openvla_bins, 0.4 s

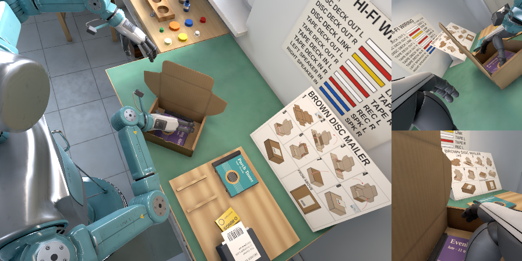R -78 -44 931, 21 -18 96, 92 37 -13, 96, tips 15 -28 114, 21 121 114, 4 123 115. L -209 -282 920, 2 48 88, -96 -24 16, 80, tips 15 1 125, 21 -94 126, 4 -94 126. Base. Camera 1660, 14 -43 -89

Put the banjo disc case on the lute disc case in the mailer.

165 143 84 133 112 100 255 128 128 128 128 128 128 128 128 128 128 128 128 128 128 128 212 128 128 128 128 128 128 128 128 128 128 128 128
